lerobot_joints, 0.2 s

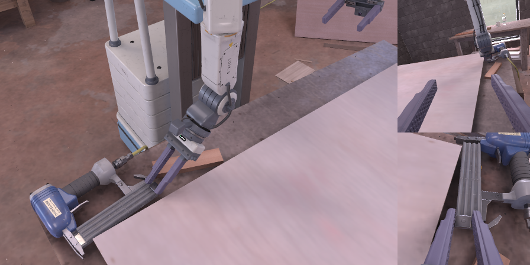R joints 30 67 119 -128 51 0, 565 -526 42, 4 -74 -67, -99 -12 8, 24. L joints 25 56 143 82 80 -28, 550 50 242, 26 -96 -12, -96 -24 -15, 80. Torso joints 804. Camera 1061 -754 782, -56 39 -73, 58 81 -1
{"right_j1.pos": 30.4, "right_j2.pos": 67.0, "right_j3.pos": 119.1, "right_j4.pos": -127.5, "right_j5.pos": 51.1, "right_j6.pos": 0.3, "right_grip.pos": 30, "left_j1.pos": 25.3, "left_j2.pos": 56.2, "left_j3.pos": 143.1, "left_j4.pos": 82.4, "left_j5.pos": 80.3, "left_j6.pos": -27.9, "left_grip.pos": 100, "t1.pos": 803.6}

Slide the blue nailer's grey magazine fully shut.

{"right_j1.pos": 31.7, "right_j2.pos": 67.1, "right_j3.pos": 117.9, "right_j4.pos": -127.4, "right_j5.pos": 50.7, "right_j6.pos": -1.0, "right_grip.pos": 0, "left_j1.pos": 25.3, "left_j2.pos": 56.2, "left_j3.pos": 143.1, "left_j4.pos": 82.4, "left_j5.pos": 80.3, "left_j6.pos": -27.9, "left_grip.pos": 100, "t1.pos": 803.6}
